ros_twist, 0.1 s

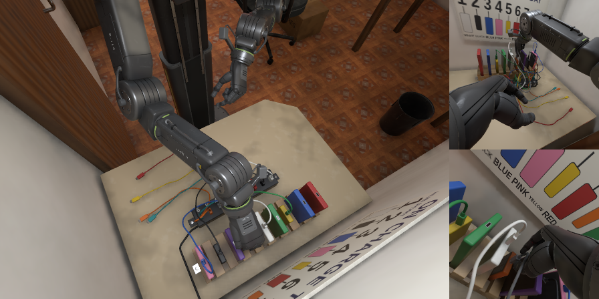R 659 -254 155, 5 -5 -100, 99 -15 6, 8, tips 12 25 104, 13 54 105, 5 36 62, -8 34 55, -18 33 50. L 314 -115 204, -19 -72 -66, -98 16 10, 10, tips 13 -23 104, 13 -56 105, 5 -36 62, -8 -34 55, -18 -33 50. Base. Camera 671 -340 759, -35 25 -90, 57 82 1

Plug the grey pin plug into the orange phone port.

right_twist: {linear: {x: 0.000, y: 0.000, z: 0.000}, angular: {x: 0.00, y: 0.00, z: 0.00}}
right_gripper: {position: 0.008}
right_thumb: {thumb_x: 0.000, thumb_y: 0.000, thumb_z: 0.000}
right_index: {index_x: 0.000, index_y: 0.000, index_z: 0.000}
right_middle: {middle_x: 0.000, middle_y: 0.000, middle_z: 0.000}
right_ring: {ring_x: 0.000, ring_y: 0.000, ring_z: 0.000}
right_little: {little_x: 0.000, little_y: 0.000, little_z: 0.000}
left_twist: {linear: {x: 0.000, y: 0.000, z: 0.000}, angular: {x: 0.00, y: 0.00, z: 0.00}}
left_gripper: {position: 0.010}
left_thumb: {thumb_x: 0.000, thumb_y: 0.000, thumb_z: 0.000}
left_index: {index_x: 0.000, index_y: 0.000, index_z: 0.000}
left_middle: {middle_x: 0.000, middle_y: 0.000, middle_z: 0.000}
left_ring: {ring_x: 0.000, ring_y: 0.000, ring_z: 0.000}
left_little: {little_x: 0.000, little_y: 0.000, little_z: 0.000}
cmd_vel: {linear: {x: 0.000, y: 0.000}, angular: {z: 0.00}}
